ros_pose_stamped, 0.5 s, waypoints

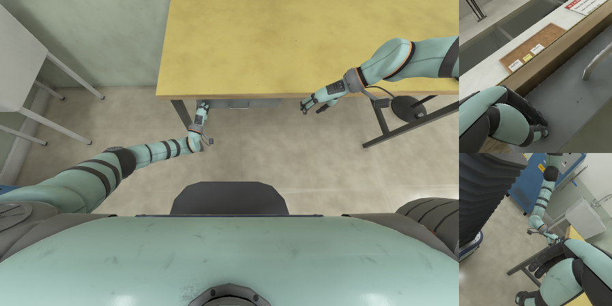R 421 -276 882, 0 0 -100, 0 100 0, 31, tips 13 17 104, 17 61 105, 3 61 105. L 564 101 703, 86 -24 -45, -44 12 -89, 0, tips 13 -35 104, 18 -43 105, 4 -38 103. Base. Head 0 63. Camera 127 -1 1321, 32 0 -95, 0 -100 0
right_pose: {position: {x: 0.4209, y: -0.2755, z: 0.8817}, orientation: {x: -0.002, y: 1.000, z: -0.001, w: 0.000}}
right_gripper: {position: 0.0306}
right_thumb: {thumb_x: 0.0126, thumb_y: 0.0175, thumb_z: 0.1043}
right_index: {index_x: 0.0175, index_y: 0.0607, index_z: 0.1054}
right_middle: {middle_x: 0.0033, middle_y: 0.0608, middle_z: 0.1052}
left_pose: {position: {x: 0.5645, y: 0.1009, z: 0.7027}, orientation: {x: -0.515, y: 0.679, z: -0.417, w: 0.316}}
left_gripper: {position: 0.0000}
left_thumb: {thumb_x: 0.0130, thumb_y: -0.0352, thumb_z: 0.1041}
left_index: {index_x: 0.0180, index_y: -0.0434, index_z: 0.1046}
left_middle: {middle_x: 0.0037, middle_y: -0.0382, middle_z: 0.1031}
base: {forward: 0.0000, left: 0.0000, turn_left: 0.000}
head: {pan: -0.001, tilt: 1.100}

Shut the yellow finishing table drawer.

right_pose: {position: {x: 0.4187, y: -0.2765, z: 0.8829}, orientation: {x: -0.002, y: 1.000, z: -0.001, w: 0.001}}
right_gripper: {position: 0.0349}
right_thumb: {thumb_x: 0.0126, thumb_y: 0.0135, thumb_z: 0.1043}
right_index: {index_x: 0.0175, index_y: 0.0652, index_z: 0.1054}
right_middle: {middle_x: 0.0033, middle_y: 0.0653, middle_z: 0.1052}
left_pose: {position: {x: 0.5558, y: 0.1019, z: 0.7028}, orientation: {x: -0.516, y: 0.680, z: -0.415, w: 0.314}}
left_thumb: {thumb_x: 0.0125, thumb_y: -0.0337, thumb_z: 0.1041}
left_index: {index_x: 0.0180, index_y: -0.0463, index_z: 0.1057}
left_middle: {middle_x: 0.0036, middle_y: -0.0444, middle_z: 0.1059}
base: {forward: -0.0001, left: -0.0001, turn_left: 0.000}
head: {pan: -0.002, tilt: 1.099}
